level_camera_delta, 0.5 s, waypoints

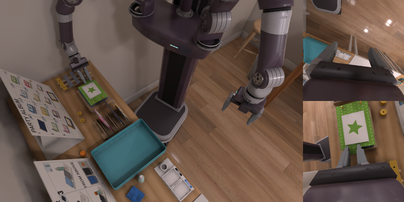R -322 902 724, 39 79 -47, -79 1 -62, 23. L 372 655 382, 0 100 0, 82 0 -57, 94. Base. Camera 1765, 5 83 55, 100 -6 0

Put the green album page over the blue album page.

R499502499500500500477 L500500500500500500500 B500500500
